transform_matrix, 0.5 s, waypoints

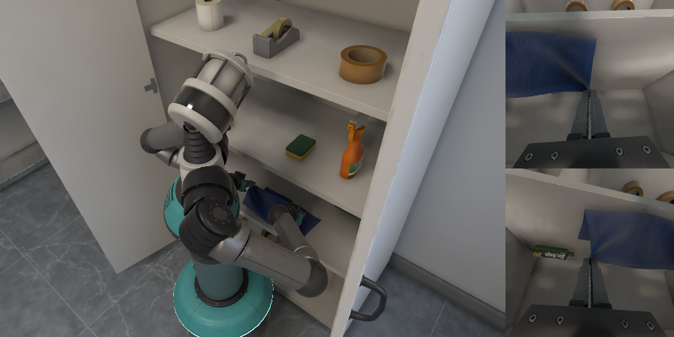R 314 157 124, 45 56 -70, -78 63 0, 3. L 147 334 124, 49 55 -68, -75 66 0, 3. Camera 94 -660 1170, 4 72 -70, 99 -10 -4
right matrix: -0.437 -0.776 0.455 0.314 -0.542 0.631 0.555 0.157 -0.717 -0.004 -0.697 0.124; gripper: 0.003
left matrix: -0.442 -0.754 0.486 0.147 -0.512 0.657 0.554 0.334 -0.737 -0.004 -0.676 0.124; gripper: 0.003

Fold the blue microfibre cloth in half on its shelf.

right matrix: -0.364 -0.801 0.475 0.354 -0.501 0.598 0.625 0.193 -0.785 -0.010 -0.619 0.102; gripper: 0.006
left matrix: -0.443 -0.743 0.502 0.187 -0.510 0.669 0.540 0.371 -0.737 -0.016 -0.676 0.102; gripper: 0.006
